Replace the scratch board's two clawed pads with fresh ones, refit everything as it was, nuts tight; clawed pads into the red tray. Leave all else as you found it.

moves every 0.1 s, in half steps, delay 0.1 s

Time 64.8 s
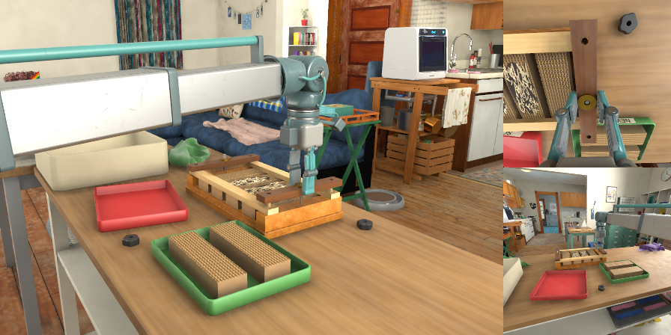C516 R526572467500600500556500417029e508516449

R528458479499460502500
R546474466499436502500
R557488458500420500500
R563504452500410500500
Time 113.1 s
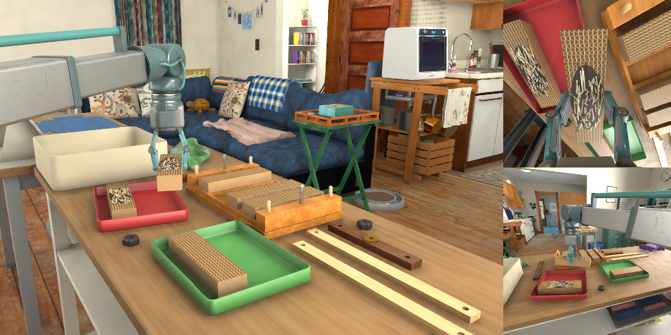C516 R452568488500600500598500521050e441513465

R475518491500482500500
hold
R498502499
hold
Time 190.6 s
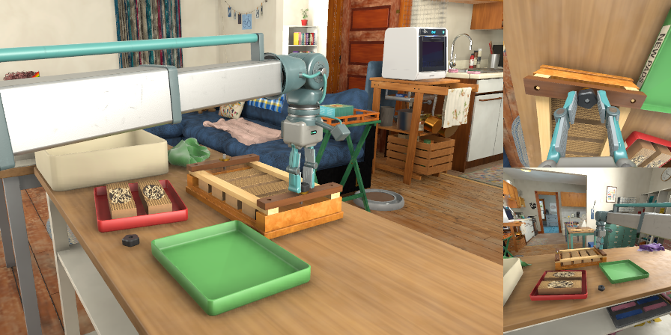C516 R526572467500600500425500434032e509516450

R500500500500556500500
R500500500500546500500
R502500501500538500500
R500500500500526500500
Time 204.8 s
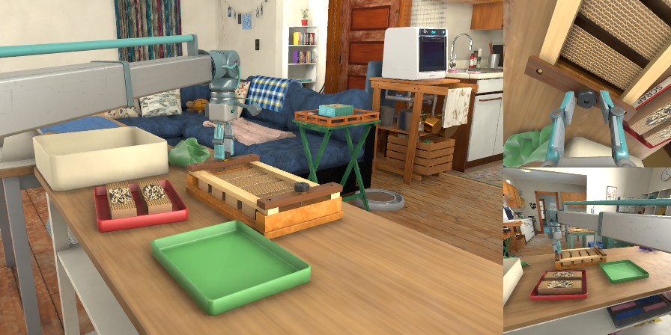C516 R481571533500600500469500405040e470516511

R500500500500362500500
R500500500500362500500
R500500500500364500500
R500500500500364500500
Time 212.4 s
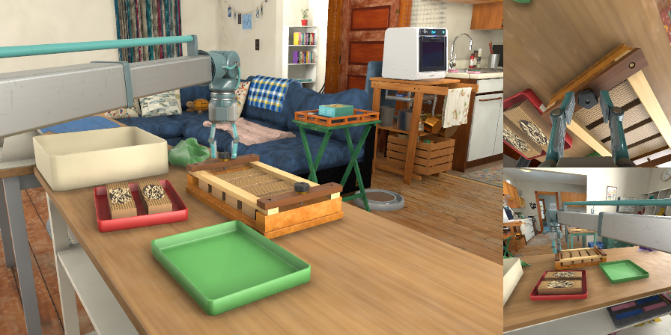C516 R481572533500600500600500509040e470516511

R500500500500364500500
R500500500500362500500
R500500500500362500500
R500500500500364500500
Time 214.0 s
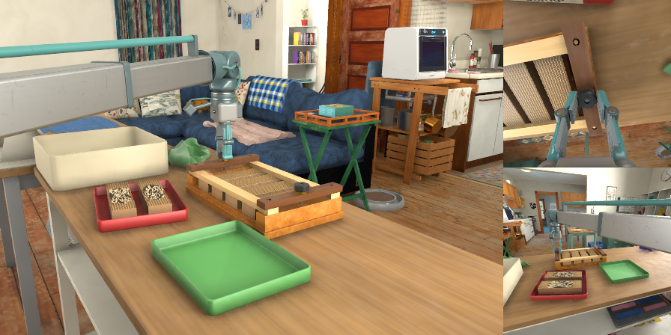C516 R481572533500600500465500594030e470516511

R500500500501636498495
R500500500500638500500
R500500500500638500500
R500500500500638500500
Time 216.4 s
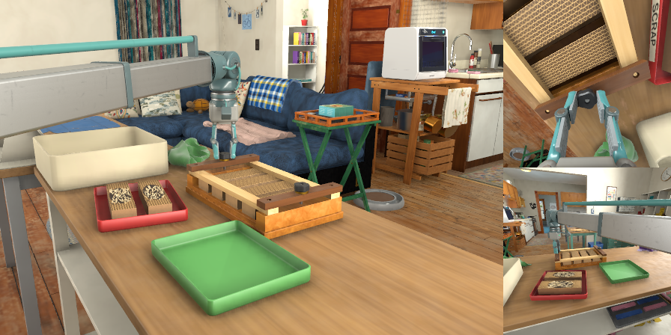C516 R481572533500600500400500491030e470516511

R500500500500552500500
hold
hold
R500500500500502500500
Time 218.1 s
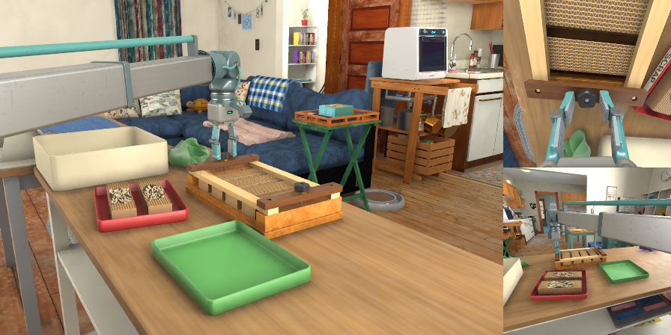C516 R481572533500600500433500426040e470516511

R500500500500366500500
R500500500500364500500
R500500500500364500500
R500500500500366500500
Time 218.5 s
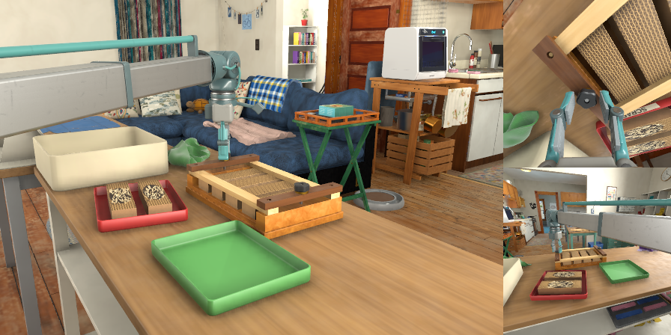C516 R481572533500600500508500400040e470516511

R500500500500366500500
R500500500500366500500
R500500500500368500500
R500500500500388500500
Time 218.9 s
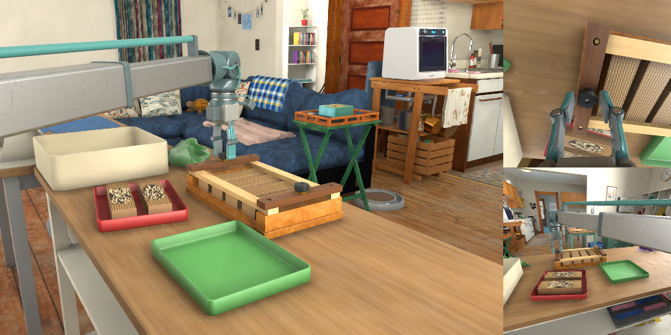C516 R481572533500600500578500438040e470516511

R500500500500416500484
R500500500500472500500
R500500500500524500500
R500500500500572500500
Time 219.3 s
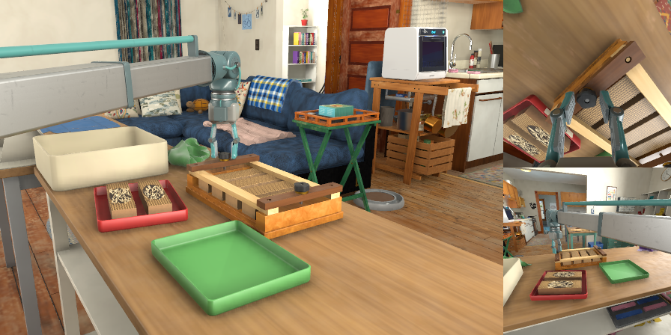C516 R481572533500600500599500487040e470516511

R500500500500598500500
R500500500500612500500
R500500500500616500500
R500500500500616500500
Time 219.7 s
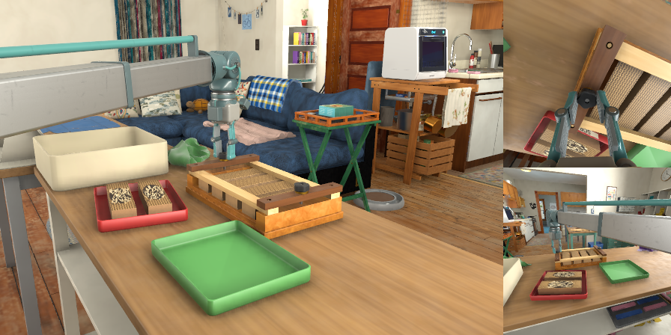C516 R481572533500600500580500440030e470516511

R500500500500616500490
R500500500500620500500
R500500500500622500490
R500500500500622500490
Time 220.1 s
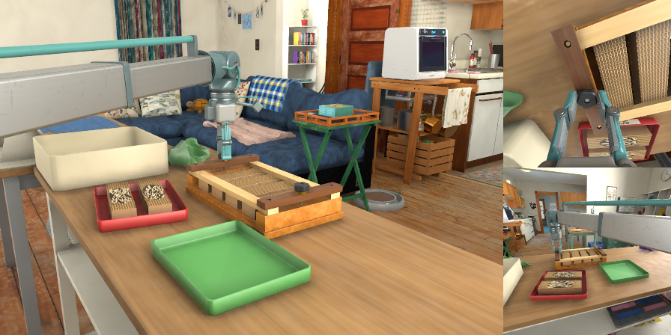C516 R481572533500600500523500403032e470516511

R500500500500618500490
R500500500500604500490
R500500500500588500490
R500500500500570500490
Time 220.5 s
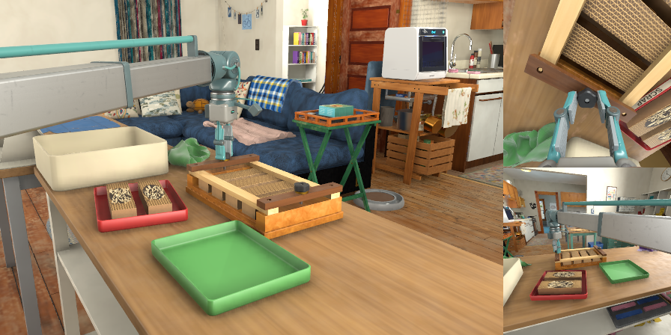C516 R481572533500600500450500413032e470516511

R500500500500556500490
R500500500500544500500
R500502500500534500500
R500502500500524500500
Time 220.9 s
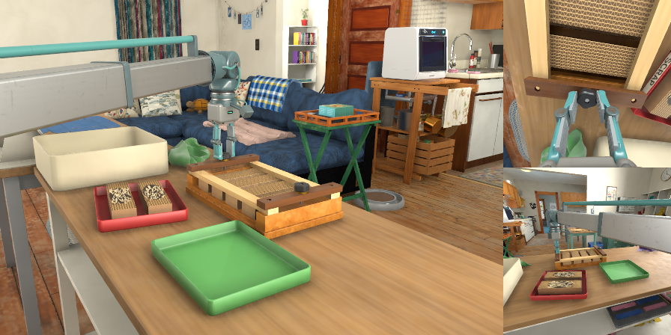C516 R481572534500600500427500431031e470516511

hold
R500500500500508500500
hold
hold
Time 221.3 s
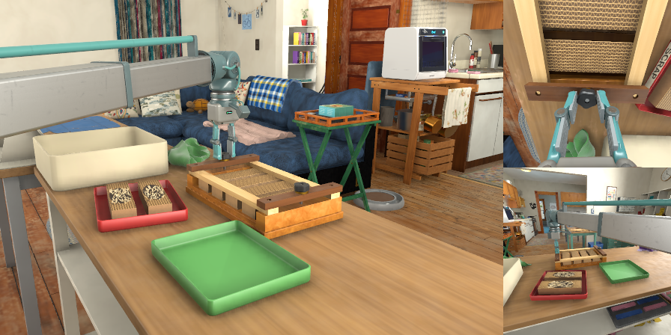C516 R481572534500600500422500438031e470516511

hold
hold
R500500500500504500513
hold
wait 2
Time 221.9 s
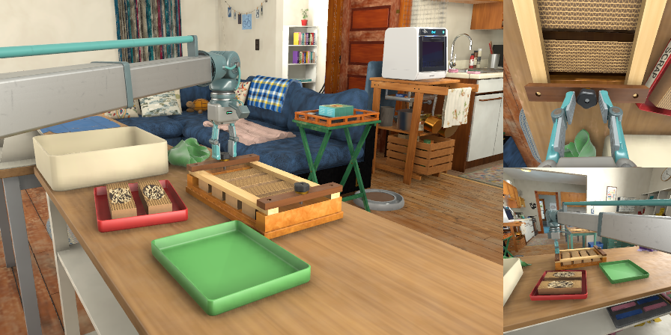C516 R481572534500600500421500439043e470516511

hold
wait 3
R500484500
R500464496500500500511
R503438474500496500500
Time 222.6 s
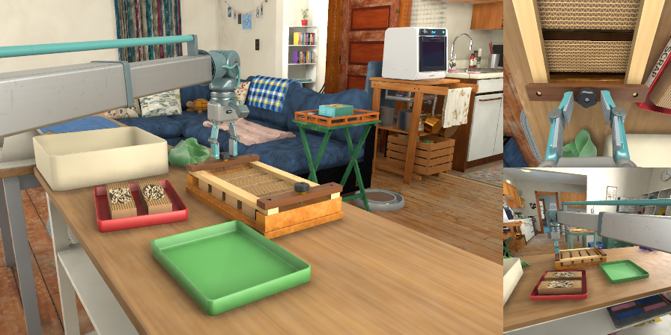C516 R481570534500600500420500440044e470516511

R504424447500494500540
R506416414500490500540
R509418391500486500538
R510428382500484500500
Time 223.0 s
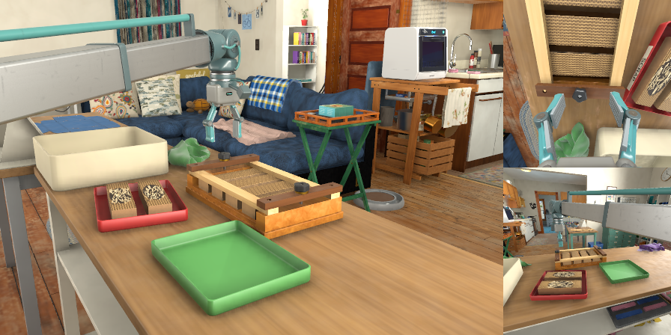C516 R482557523500600500423500436077e470505504

R509438387500484500500
R507456408500488500500
R504468434499492502500
R503486465
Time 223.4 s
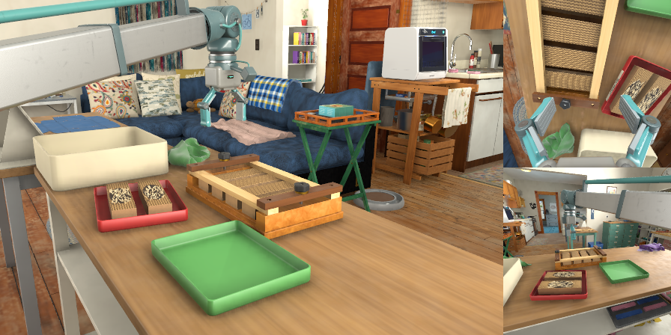C516 R483547505500600501429501430096e471495484

R502494488498498499500
hold
hold
R500500500
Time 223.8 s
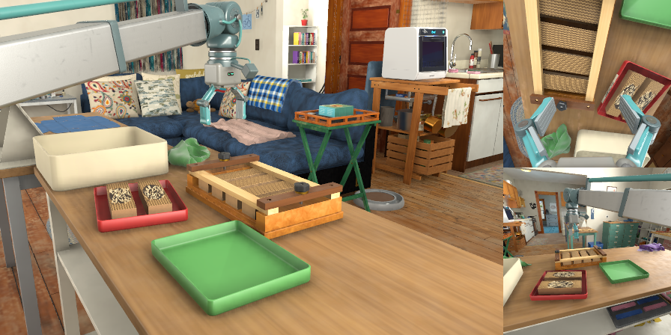C516 R483545502500600500430500429096e471493480

hold
hold
hold
hold
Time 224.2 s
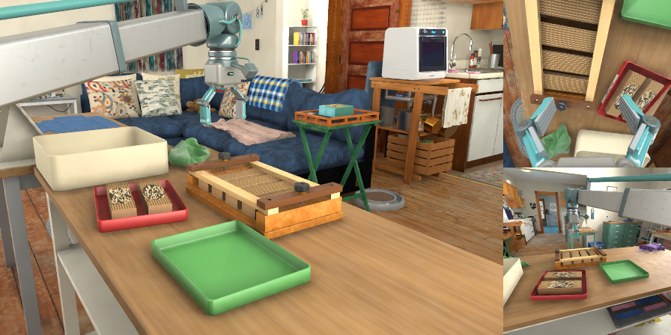C516 R483545502500600500430500429096e471493481

hold
hold
hold
hold
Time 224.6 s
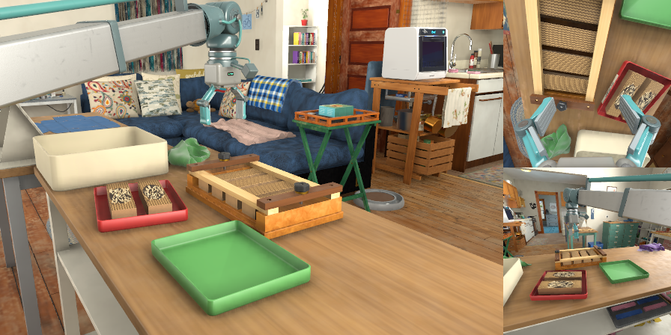C516 R483546502500600500430500429096e471493481

done
